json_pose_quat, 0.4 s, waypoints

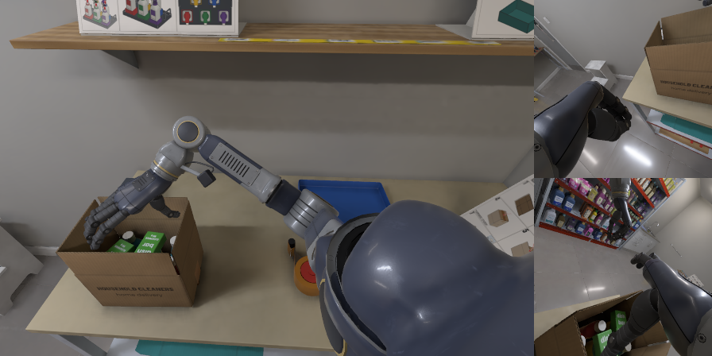R 515 -105 331, 7 29 -95, 0 96 30, 96, tips 15 -36 106, 21 130 107, 4 130 108, -13 130 105, -30 123 86. L 451 176 290, 7 -21 -98, -100 0 -7, 0, tips 15 -41 123, 21 -51 125, 5 -50 125, -13 -51 122, -28 -53 109. Base. Head -45 41. Camera 91 -63 766, 53 -54 -65, -71 -70 0
{"right": {"position": [0.515, -0.105, 0.331], "rotation": [0.034, 0.005, 0.988, 0.149], "gripper": 0.096, "thumb": [0.015, -0.036, 0.106], "index": [0.021, 0.130, 0.107], "middle": [0.004, 0.130, 0.108], "ring": [-0.013, 0.130, 0.105], "little": [-0.030, 0.123, 0.086]}, "left": {"position": [0.451, 0.176, 0.290], "rotation": [0.048, 0.700, -0.706, 0.098], "gripper": 0.000, "thumb": [0.015, -0.041, 0.123], "index": [0.021, -0.051, 0.125], "middle": [0.005, -0.050, 0.125], "ring": [-0.013, -0.051, 0.122], "little": [-0.028, -0.053, 0.109]}, "base": [0.000, 0.000, 0.000], "head": [-0.791, 0.711]}

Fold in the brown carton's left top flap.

{"right": {"position": [0.516, -0.104, 0.331], "rotation": [0.030, 0.004, 0.989, 0.147], "thumb": [0.016, -0.036, 0.107], "index": [0.021, 0.129, 0.107], "little": [-0.031, 0.125, 0.084]}, "left": {"position": [0.452, 0.177, 0.289], "rotation": [0.050, 0.700, -0.706, 0.098], "thumb": [0.015, -0.044, 0.122], "index": [0.021, -0.049, 0.125], "middle": [0.005, -0.048, 0.124]}, "base": [0.029, 0.053, -0.123], "head": [-0.789, 0.711]}
